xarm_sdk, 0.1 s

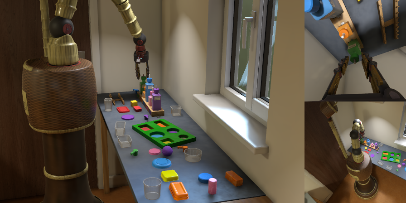R 587 307 939, 17 32 -93, -87 49 1, 46. Camera -248 -2188 1633, 32 89 -32, 94 -34 0
arm.set_servo_cartesian([586.8, 307.4, 938.9, 179.7, 21.0, -119.3])
arm.set_gripper_position(294)

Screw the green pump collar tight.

arm.set_servo_cartesian([589.8, 312.4, 934.5, 179.5, 11.8, -118.4])
